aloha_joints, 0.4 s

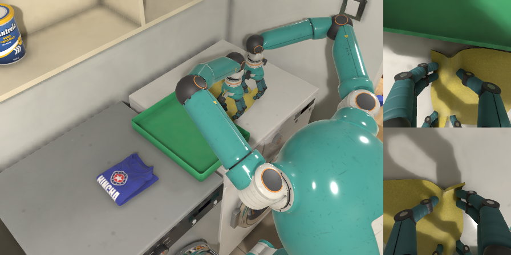R joints 138 71 -102 106 109 -80 -131, 502 -194 19, -2 -4 -100, -98 -17 3, 33, tips 0 -25 145, 12 25 146, -12 25 146. L joints 146 35 -103 90 -60 71 86, 476 -49 19, -1 0 -100, 98 18 -1, 33, tips 0 26 145, 12 -24 146, -12 -24 146. Torso joints 336. Base. Camera -213 726 1003, 53 -44 -72, -65 -76 -1
[2.548, 0.611, -1.801, 1.573, -1.052, 1.246, 1.508, 0.26, 0.000, 0.026, 0.145, 0.012, -0.024, 0.146, -0.012, -0.024, 0.146, 2.414, 1.248, -1.784, 1.858, 1.907, -1.392, -2.293, 0.26, 0.000, -0.025, 0.145, 0.012, 0.025, 0.146, -0.012, 0.025, 0.146, 0.336, 0.000, 0.000, 0.000]

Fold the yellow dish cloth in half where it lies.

[2.544, 0.607, -1.804, 1.573, -1.054, 1.243, 1.509, 0.00, 0.000, 0.004, 0.138, 0.012, -0.007, 0.141, -0.012, -0.007, 0.142, 2.408, 1.245, -1.787, 1.855, 1.905, -1.389, -2.294, 0.00, 0.000, -0.007, 0.139, 0.012, 0.009, 0.142, -0.012, 0.009, 0.142, 0.336, 0.000, 0.000, 0.000]
